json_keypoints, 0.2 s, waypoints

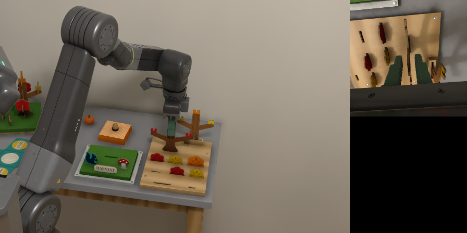R 541 -283 85, 0 0 -100, 100 -1 0, 20. Base. Camera -857 -395 1102, 82 6 -57, 12 -99 6
{"arm": {"points": [540.8, -282.9, 205.5, 521.0, -283.2, 85.4, 561.3, -283.8, 85.5]}, "base": [0.0, 0.0, 0.000]}

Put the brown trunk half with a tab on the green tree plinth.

{"arm": {"points": [541.0, -282.9, 204.6, 531.2, -283.3, 84.6, 551.5, -283.6, 84.7]}, "base": [0.0, 0.1, 0.000]}
